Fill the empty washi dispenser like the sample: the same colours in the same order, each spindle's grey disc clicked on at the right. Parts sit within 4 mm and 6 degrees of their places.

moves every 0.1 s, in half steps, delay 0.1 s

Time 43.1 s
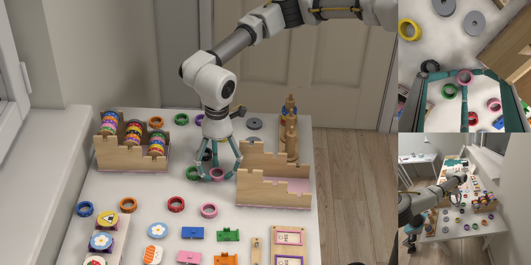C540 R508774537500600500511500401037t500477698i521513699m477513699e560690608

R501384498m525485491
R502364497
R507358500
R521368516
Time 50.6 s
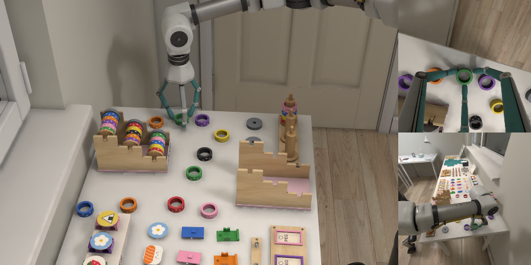C540 R483775598500600500594500466043t500473700i525514700m476514700e568682619

R501496498t500516495i479488493m520488493
R502490497t500522493i473485490m527485490
R502472497
R507452498t500519494m525485490
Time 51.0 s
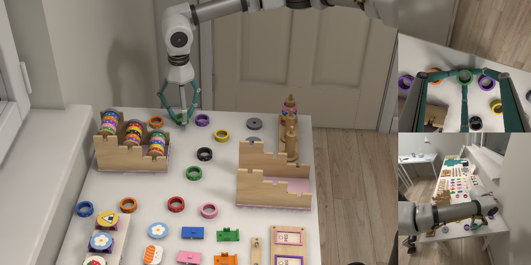C540 R483775598500600500594500466037t500476699i522513699m478513699e568682619

R528428496500498500500i474484490m525484490
R555416494500496500500
R588418490500494500500
R611428487
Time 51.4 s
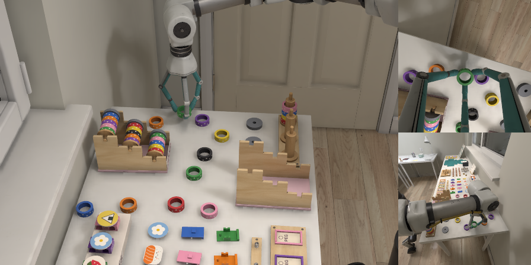C540 R486766598500600500594500467037t500477698i522513699m479513699e571678622

R625440485498494499500
R631446484498494499500
R632450485500494497500
R633450484500494497500
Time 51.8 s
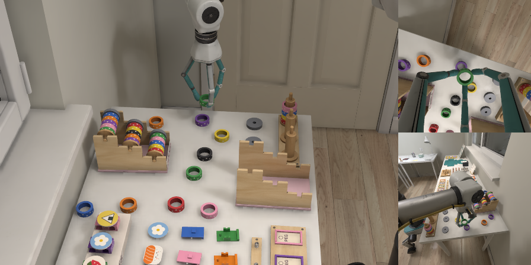C540 R504756596499600500595501470037t500477698i522513699m479513699e586671632

R632448485500494497500
R631448484498494499500
R631448484498494499500
R631448484498494499500
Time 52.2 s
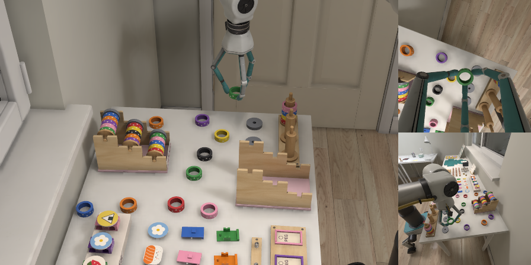C540 R525748593499600500596501474037t500477698i522513699m479513699e602662639

R632448482500494497500
R631452484500494497500e611440509
R628468484500494497500e604448502
R617490486498494499500e601456497
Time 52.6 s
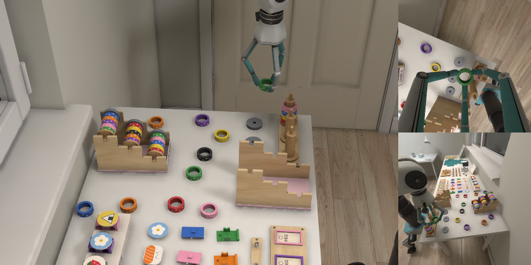C540 R546740591499600500597501477037t500477698i522513699m479513699e618652641

R583524488
R546548492t500518495i473485490
R515554497
R503544500
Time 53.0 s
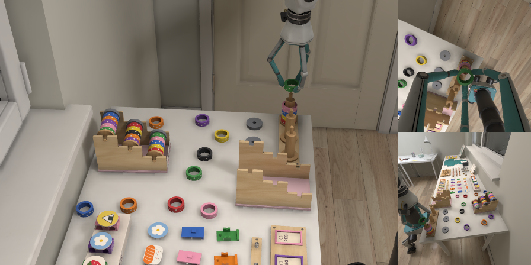C540 R561741589499600500598501479037t500477698i522513699m479513699e630646641

R501526498
hold
hold
hold
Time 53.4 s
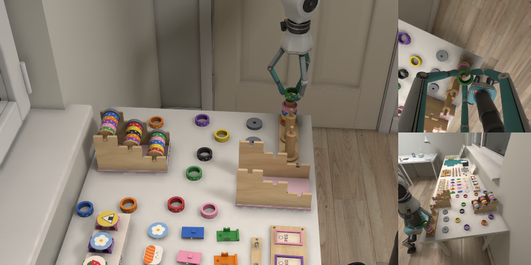C540 R562748589500600499598500479037t500477698i522513699m478513699e629647641

hold
R498510499
R496522499
R496532499
R498532499
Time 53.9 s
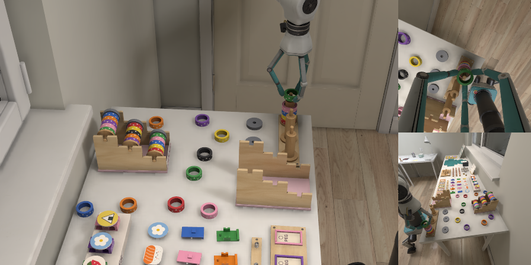C540 R561749589500600499598500479037t500477698i522513699m478513699e628647641

R500522497
R501510498
hold
hold
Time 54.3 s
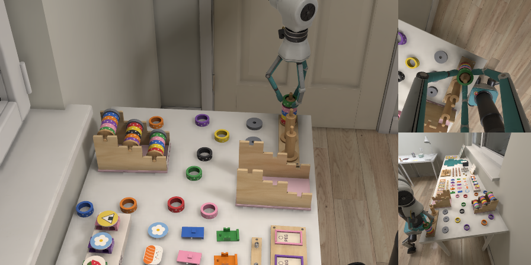C540 R561754589500600499598500479037t500477698i522513699m478513699e626648641

hold
R502502497t500509498i486492496m513492496
R502504497t500499500i500500501m500500501
R502504497i501500500m499500500
R501502498t500499500i501501500m499501500
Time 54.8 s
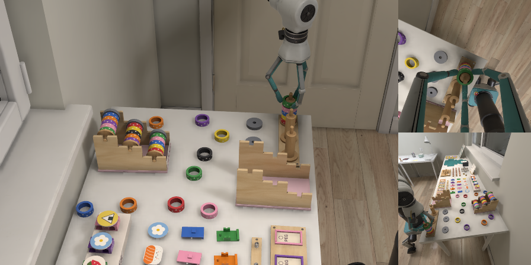C540 R561754589500600499598500479040t500475699i523514700m477514700e625648641

R501498498t500499500i501501499m499501499
R501492498t500498500i502501500m498501500
R500476497t500490500i507504500m493504500
R491460498t500485500i512506500m488506500
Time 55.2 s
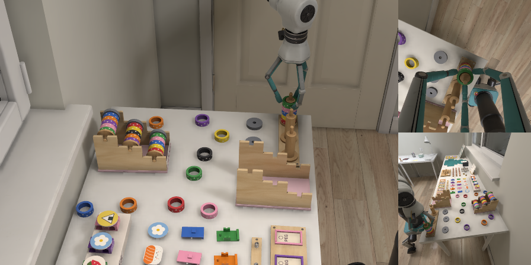C540 R561754589500600499598500479044t500473699i525515699m475515699e625649641

R464452500t500486501i511506500m488506500
R432460503
R405494506
R395534505501500498500
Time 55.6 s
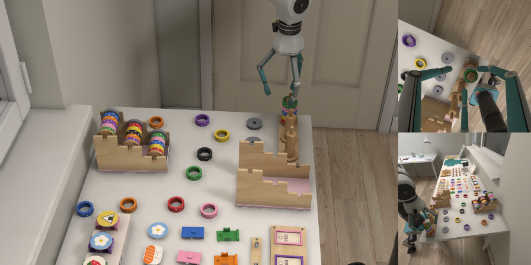C540 R554748590500600499598500479072t500457700i536521699m463521699e624649641

R405574506i501500500
R424598505
R453600502
R476588502
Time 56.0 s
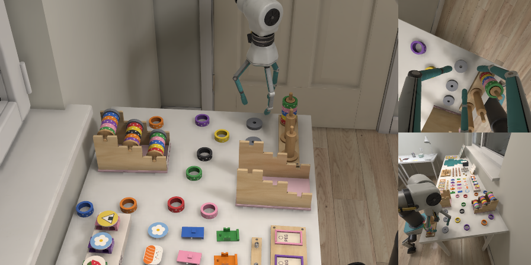C540 R539760591501600500598499479073t500457700i537521699m463522699e609658640

R493564500
R498544499
R502524497
R501510498
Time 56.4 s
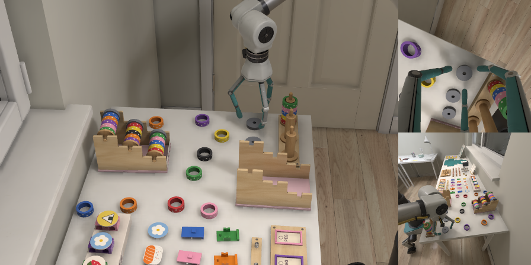C540 R537771591501600500598499480073t500457700i537521699m463522699e604663639

hold
hold
hold
R501512498t500506500i495497500m505497500
R503524500500498503500t500511500i490495500m510495500
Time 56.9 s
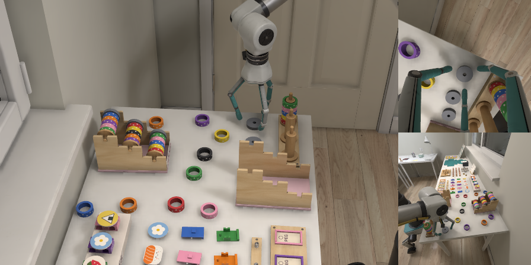C540 R537772591500600500598500480073t500457700i537521699m463521699e603664639

R504526498t500512500i490494500m510494500
R504516498t500512500i490494500m510494500
R502506497500500500500t500501500i499499500m501499500
Rt500507498i492495498m508495498
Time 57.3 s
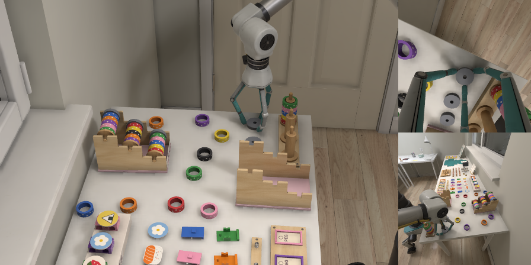C540 R537775592499600500598501480045t500472700i525515699m474515699e603665639

R501496498t500514496i483490495m517490495
R501490498t500522493i474485491m526485491
R503474500t500520494i474485491m526485491
R504452498
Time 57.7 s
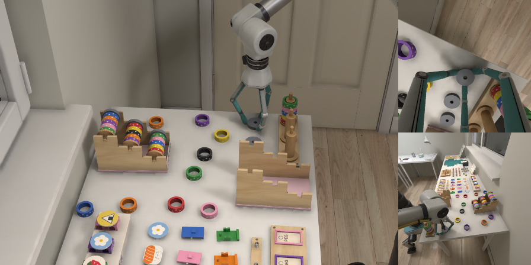C540 R537775591500600500598500480040t500475698i523513699m476514699e602665639

R502418497t500518495i474486491
R505388496i474487491
R515370494
R531368489
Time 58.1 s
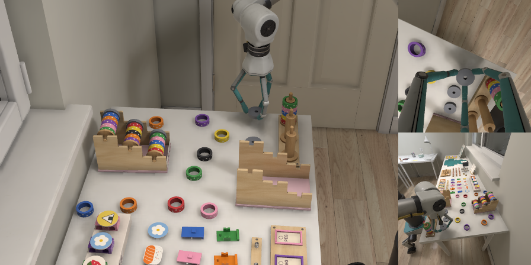C540 R537765591500600500598500480039t500475698i523513699m477514699e606661640

R557382478
R584400469e570460508
R606426460e578462507
R616450457
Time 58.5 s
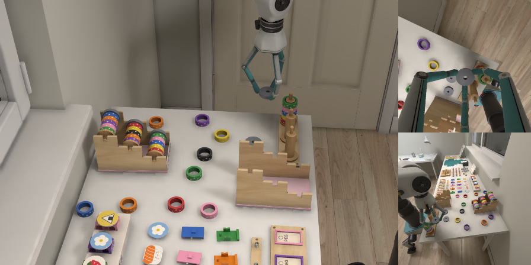C540 R546744588499600500598501480039t500476698i523513699m476514699e614654641

R606478460
R584500469i474488491m526484491
R553518480
R527524491
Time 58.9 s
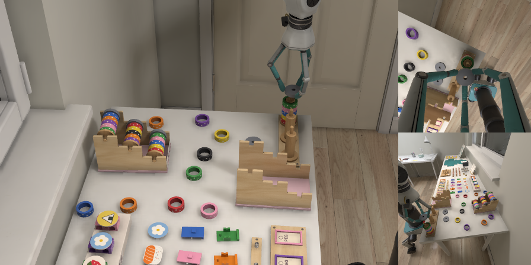C540 R562740582499600500598501480039t500476698i523513699m476514699e625649641

R511518496
hold
hold
hold
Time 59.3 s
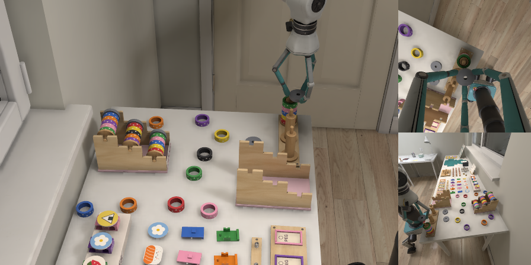C540 R564743582500600500598500480039t500476698i523513699m476514699e626648641

R491500518
R482502537
R479504547
R484504541t500517496i473488491m527484490
R491504526
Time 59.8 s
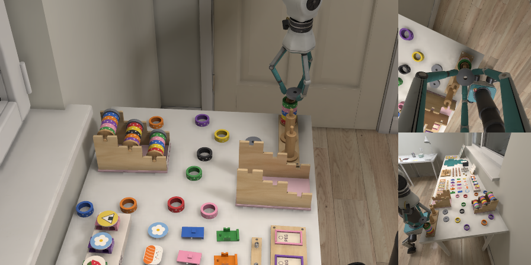C540 R562744586500600500598500480039t500476698i523513699m476514699e628647641

R494504511
R499506502i474488491m526485491
R501508498
R501510498
